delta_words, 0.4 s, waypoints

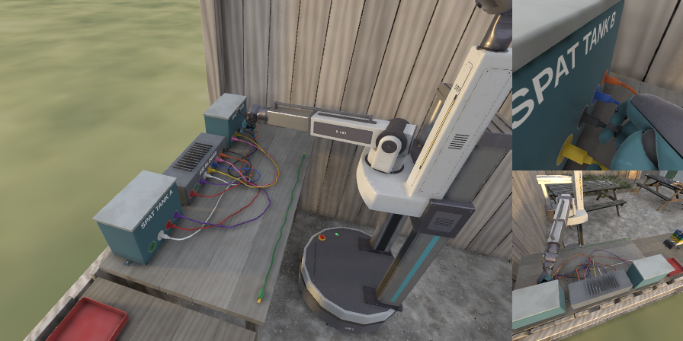R -73 829 1424, -48 88 -1, 27 16 95, 8, tips 16 27 105, 18 68 104, 7 33 75, -8 29 69, -18 30 61. Base. Camera 902, 1 62 78, 100 -2 0

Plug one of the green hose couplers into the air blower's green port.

R right 38 up 45 near 11 open 1t500499500i500500501m499502511r500502507l500502508 B500500500
